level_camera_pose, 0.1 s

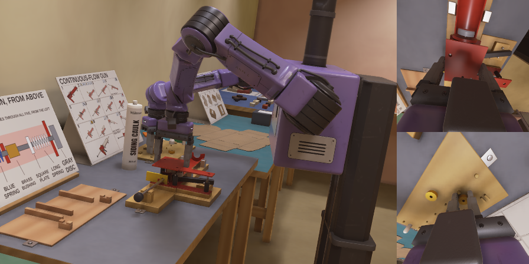R -110 472 1807, 1 100 1, -79 1 -62, 23. L -31 406 1444, 0 100 1, 96 0 -28, 80. Base. Camera 492, 2 21 98, 99 -12 0
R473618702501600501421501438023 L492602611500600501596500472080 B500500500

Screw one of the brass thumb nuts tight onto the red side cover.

R471618701500600500421500439020 L492602611501600501596500472073
